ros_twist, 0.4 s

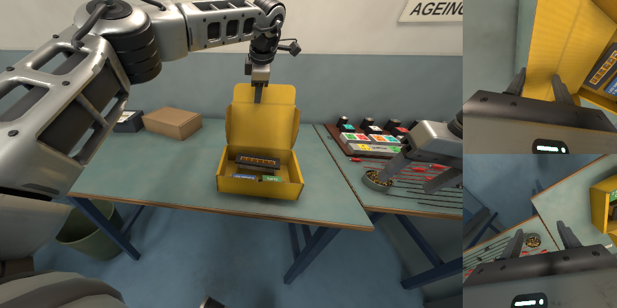R 450 -219 153, 17 4 -98, 0 100 4, 66. L 652 150 230, 44 11 -89, -86 -21 -46, 51. Base. Head 22 38. Camera 120 32 388, 73 29 -62, 37 -93 0

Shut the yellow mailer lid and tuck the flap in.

right_twist: {linear: {x: 0.000, y: 0.000, z: 0.000}, angular: {x: 0.00, y: 0.00, z: 0.00}}
right_gripper: {position: 0.066}
left_twist: {linear: {x: -0.055, y: -0.011, z: 0.029}, angular: {x: 0.00, y: -0.04, z: 0.01}}
left_gripper: {position: 0.013}
cmd_vel: {linear: {x: 0.000, y: 0.000}, angular: {z: 0.000}}
head: {pan: 0.00, tilt: 0.00}
